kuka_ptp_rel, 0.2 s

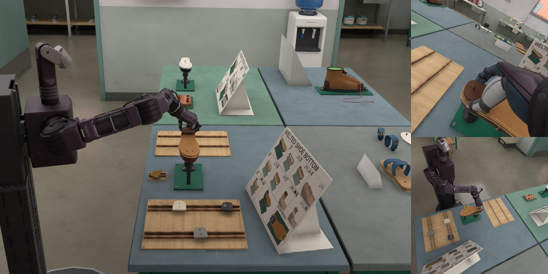R joints 106 7 -107 83 67 -63 106, 589 106 174, 8 30 -95, 97 -24 1, 45, tips 13 6 104, 20 63 105, 5 65 105, -9 36 47, -18 35 43. Torso joints 599. Base. Camera 137 -1671 970, 26 87 -41, 96 -27 2

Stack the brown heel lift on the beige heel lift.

GRIP(49.2)
SET_thumb({thumb_x 0.0, thumb_y -6.5, thumb_z 0.0})
SET_index({index_x 0.1, index_y 5.1, index_z 0.3})
SET_middle({middle_x 0.0, middle_y 5.2, middle_z 0.5})
